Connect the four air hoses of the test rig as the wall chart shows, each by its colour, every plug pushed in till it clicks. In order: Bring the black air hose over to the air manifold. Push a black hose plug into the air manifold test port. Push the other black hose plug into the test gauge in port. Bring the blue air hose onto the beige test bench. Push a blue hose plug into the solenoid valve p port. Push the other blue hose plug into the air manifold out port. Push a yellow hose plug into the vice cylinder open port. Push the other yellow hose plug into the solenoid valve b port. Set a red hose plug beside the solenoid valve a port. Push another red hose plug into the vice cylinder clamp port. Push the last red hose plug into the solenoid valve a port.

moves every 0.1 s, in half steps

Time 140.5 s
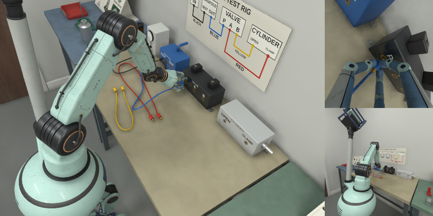C546 R529715503563564543575464444011t500485645i509504643m487509645e466601436

R507504502499502498500t500504498i502501501m503494498
R506500504499504498500i501501501
R505498507497504499500t500505498i498499499m505495498
R505498507497504497500t500506497i496498498m507495497
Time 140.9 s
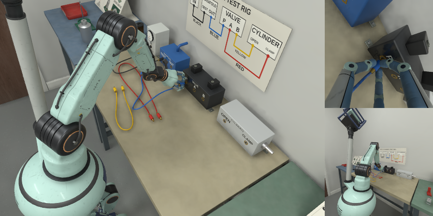C546 R530715503565564540573463442012t500485645i509505644m486508646e466602436

R507498508497504497500t500507497i495497497m509494496
R507498508497504499500t500508496i495498497m510493494
R506500506t500509496i495498497m510492494
R503502503t500503499i498499499m506496497
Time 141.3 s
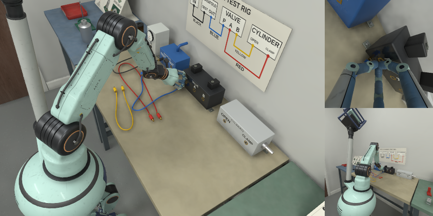C546 R531715505567564538571461441000t500491643i505503642m492503642e465603438

Rt500502500i496498499m505498498
Rt500497504i504503505m498502504
Rt500498504i503502505m498502504
Rt500500503i501501504m500501503
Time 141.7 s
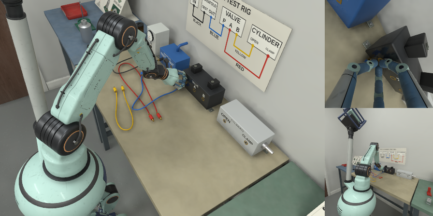C546 R531715505567564538571461441004t500489646i508504646m491505646e465603438

Rt500504501i498499501m503499501
Rt500506500i495497500m504498500
R497498499t500495500i506503500m495503500
R484492491t500486499i513507499m488507499
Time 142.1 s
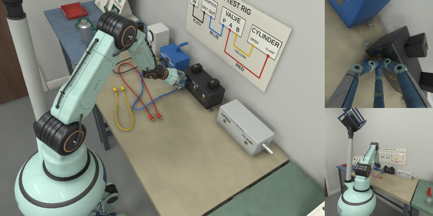C546 R531715504567564538571461441005t500489647i509505647m491505647e465603438

R469486483
R454480478500502500500
R447476474
R452480478499504503500
